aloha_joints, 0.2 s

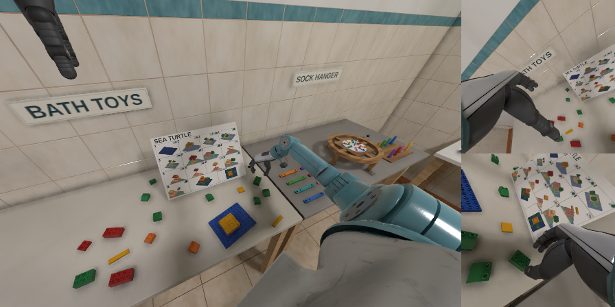R joints 16 51 3 68 76 -64 -51, 454 -528 69, -1 1 -100, 91 42 0, 44, tips 15 17 124, 24 76 126, 6 77 125. L joints 122 -5 -57 62 64 -114 59, 472 -32 598, 0 0 -100, -100 0 0, 96, tips 15 12 123, 21 -106 124, 4 -106 125. Torso joints 385. Base. Camera 111 -55 634, 61 -50 -62, -63 -77 0
[2.127, -0.084, -0.998, 1.083, 1.120, -1.989, 1.022, 1.00, 0.015, 0.012, 0.123, 0.021, -0.106, 0.124, 0.004, -0.106, 0.125, 0.271, 0.890, 0.060, 1.187, 1.332, -1.125, -0.882, 0.46, 0.015, 0.017, 0.124, 0.024, 0.076, 0.126, 0.006, 0.077, 0.125, 0.385, 0.000, 0.000, 0.000]

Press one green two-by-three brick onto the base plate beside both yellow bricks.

[2.127, -0.084, -0.998, 1.082, 1.120, -1.989, 1.022, 1.00, 0.015, 0.012, 0.123, 0.021, -0.106, 0.124, 0.004, -0.106, 0.125, 0.268, 0.878, 0.055, 1.181, 1.326, -1.113, -0.888, 0.46, 0.015, 0.017, 0.124, 0.024, 0.076, 0.126, 0.006, 0.077, 0.125, 0.385, 0.000, 0.000, 0.000]
